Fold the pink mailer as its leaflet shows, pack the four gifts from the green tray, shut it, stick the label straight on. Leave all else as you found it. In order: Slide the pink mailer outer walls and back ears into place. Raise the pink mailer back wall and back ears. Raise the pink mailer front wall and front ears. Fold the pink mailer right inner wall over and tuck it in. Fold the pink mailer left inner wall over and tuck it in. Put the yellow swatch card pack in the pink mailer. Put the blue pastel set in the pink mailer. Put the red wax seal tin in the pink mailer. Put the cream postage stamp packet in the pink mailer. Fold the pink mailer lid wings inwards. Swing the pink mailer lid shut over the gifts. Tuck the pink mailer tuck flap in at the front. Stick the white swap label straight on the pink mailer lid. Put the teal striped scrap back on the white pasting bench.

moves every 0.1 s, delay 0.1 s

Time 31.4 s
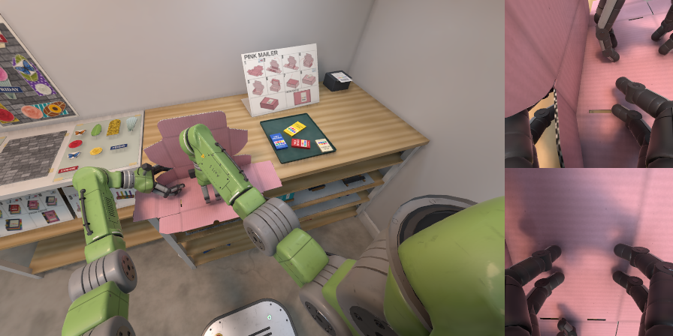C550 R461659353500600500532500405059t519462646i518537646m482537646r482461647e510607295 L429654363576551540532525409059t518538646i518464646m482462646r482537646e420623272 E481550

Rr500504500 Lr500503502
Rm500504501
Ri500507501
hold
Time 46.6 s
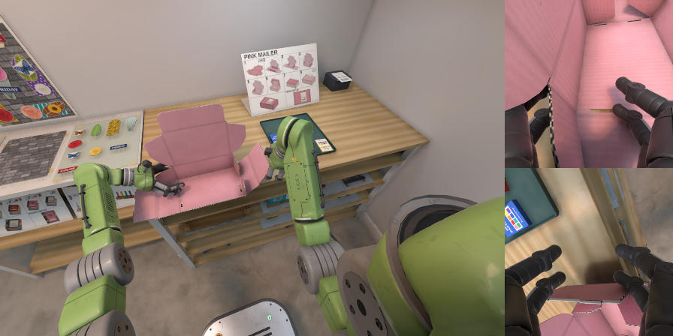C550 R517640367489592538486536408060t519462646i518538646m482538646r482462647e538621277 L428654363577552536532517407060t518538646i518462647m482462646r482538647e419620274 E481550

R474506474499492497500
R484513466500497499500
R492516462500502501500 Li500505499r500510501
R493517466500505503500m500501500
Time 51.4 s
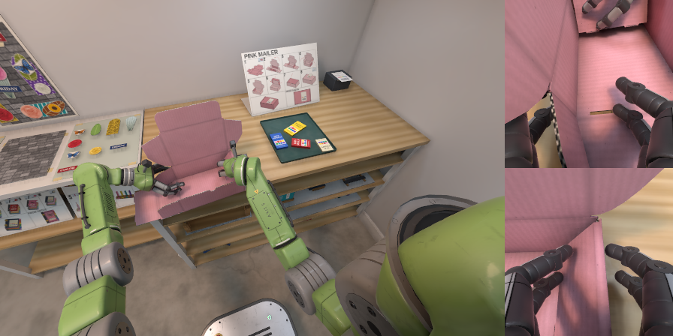C550 R479651379472565570593500538034t519476646i518526647m482541647r482459647e533632271 L428654364577552537533517407060t518538646i518462646m482462646r482539647e419619274 E481550

R503504502t500505500i500495500r500501500
R503502501t500502500i500495500r500501500
R504501502t500499500i500495500 Lr500508501
R504500502i500495500
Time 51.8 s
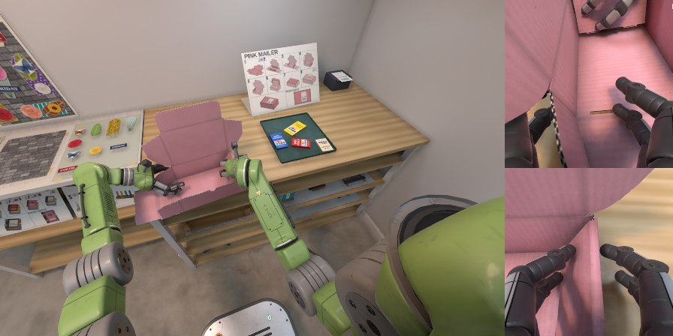C550 R480652380471565571593500538026t519478647i518520647m482541647r482459646e534633271 L428654364577552537533516407060t518538646i518462646m482462646r482539647e419619274 E481550

R504500502i500495500
R504499502i500495500r500501500
R504499502i500495500r500501500
R504498502i500495500 Li500507500
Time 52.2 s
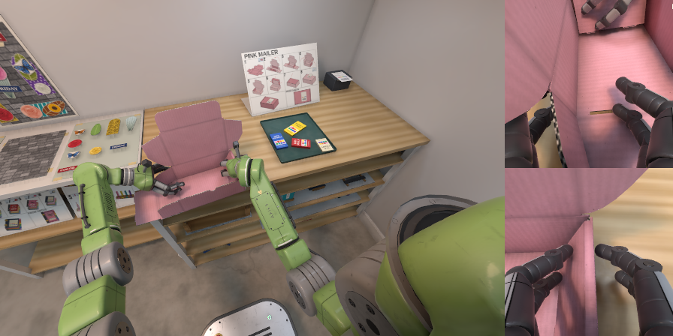C550 R481652380471565571593500538023t519475647i518514647m482541647r482458647e534633271 L429654364577552537533516407060t518538646i518462646m482462646r482539647e419619274 E481550

R503498502t500502499i500495500r500501500
R502498501i500495500
R502498501i500495500r500501500 Li500506500r500507500
Rt500508498i500493497m500492499r500509500
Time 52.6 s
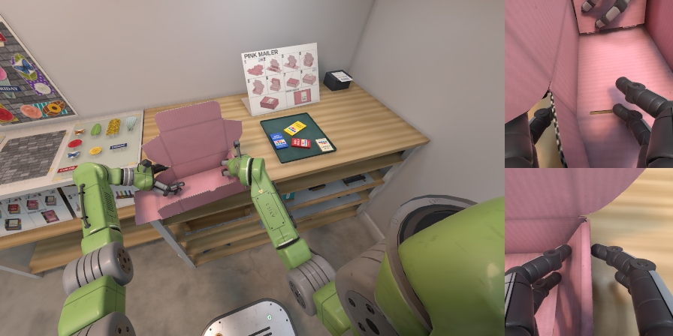C550 R482651381472565571593500538020t519473647i518510647m482541647r482457647e534632271 L429654364577552537533516407060t518538646i518462647m482462646r482539647e419619274 E481550

Rt500519494i500480489m500476495r500526496
Rt500528489i500469479m500463489r500539490 Lr500507501
Rt500527487i500466476m500467488r500533489
Rt500521490i500468478m500486495r500520494
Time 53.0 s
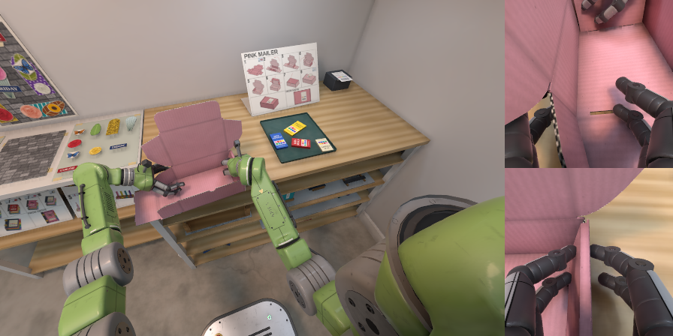C550 R482651381472565571593500537010t519481645i518507646m482512640r482472645e534632271 L429654363577552537533516407060t518538646i518462647m482462646r482539646e419619274 E481550

Rt500514494i500475485m500498500r500513496
R499501500500499500500t500503499i500493497m500503501r500499500 Lr500506502
R498502500t500497501i500502501m500505501r500493501
R498503500t500497501i500503501m500506501r500492501
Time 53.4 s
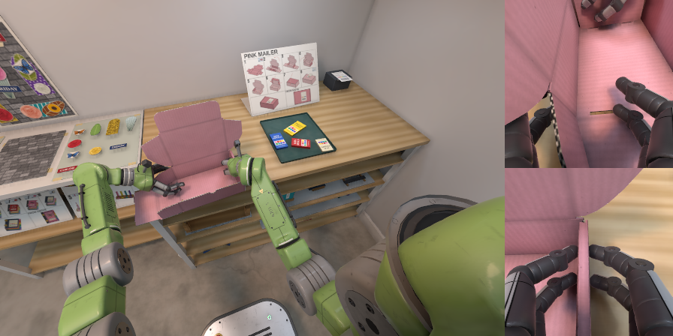C550 R482651381472565571593500537007t519483644i518506645m482508639r482478644e534632271 L428654363577552537533516407060t518538646i518462647m482462646r482539646e419619274 E481550

R498505500t500496501i500503500m500505501r500493501
R499507500t500496501i500502500m500504501r500495501
R499507500t500495501i500507500m500507503r500494501
R500508500t500495501i500515501m500509505r500496501 Lr500506501
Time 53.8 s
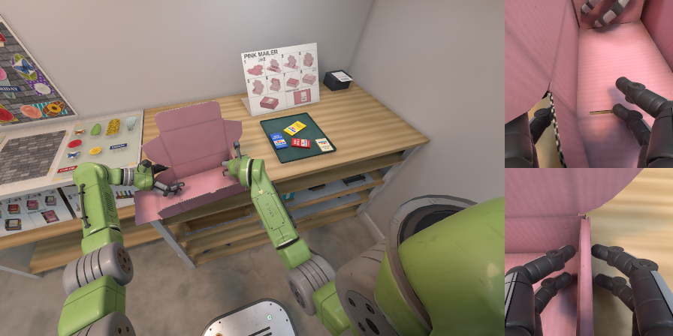C550 R482653381471564571593500538016t519478646i518510646m482514640r482470645e534633271 L428654363577552536533516407060t518538646i518462647m482462646r482538647e419619274 E481550

R500509500i500517501m500509505r500499501
R500509500501500500500t500497500m500507503
Ri500506500m500505502r500503500 Li500507499
Rr500504500
